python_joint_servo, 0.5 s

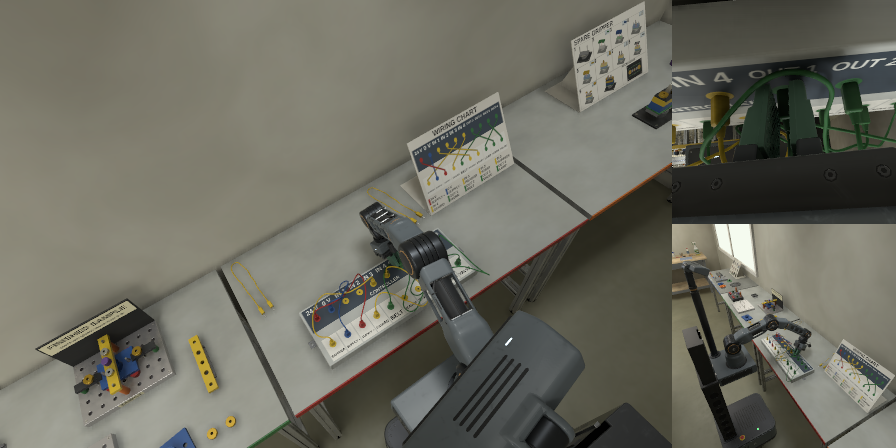R joints 9 64 64 -8 84 168, 537 -99 63, -53 -6 -84, 12 -99 0, 12. Torso joints 581. Base. Camera -36 318 1287, 55 -22 -81, -54 -83 -13
arm.servo_j([0.150, 1.114, 1.121, -0.143, 1.457, 2.931])
arm.gripper.move(0.012)
torso.move(0.581)
base.move(0.000, 0.000, 0.000)

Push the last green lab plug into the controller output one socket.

arm.servo_j([0.150, 1.115, 1.117, -0.143, 1.461, 2.930])
arm.gripper.move(0.024)
